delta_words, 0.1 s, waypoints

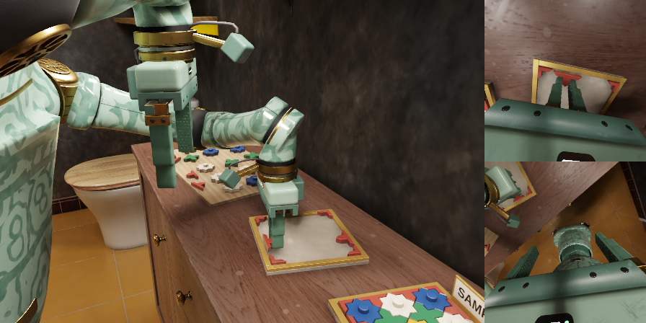R -86 169 457, 0 100 0, -4 0 -100, 110. L 51 381 605, 0 100 1, -14 -1 99, 13. Base. Camera 1169, -1 36 93, 100 3 0

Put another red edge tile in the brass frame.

R right 0 L down 8 ccw 1 close 13 B500500500
